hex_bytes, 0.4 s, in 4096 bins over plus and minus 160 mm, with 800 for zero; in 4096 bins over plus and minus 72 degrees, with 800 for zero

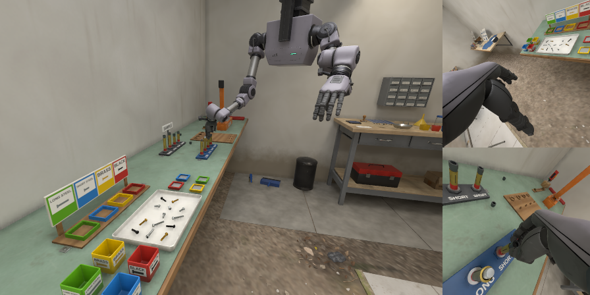R -80 378 1394, 0 100 0, -18 0 98, 10, tips 14 33 124, 22 59 126, 5 58 125, -12 43 55, -28 41 50. L 365 111 739, 0 100 0, 66 0 75, 96, tips 15 12 123, 26 -105 124, 5 -106 125, -16 -106 122, -40 -102 103. Base. Camera 464, 1 31 95, 100 -2 0

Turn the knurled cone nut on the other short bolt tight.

800800800800800800DDC7C56EB85B80D89F83280088F83A800800800800800800800800800800800800000800800800800800800800800800800800800800800800800800800
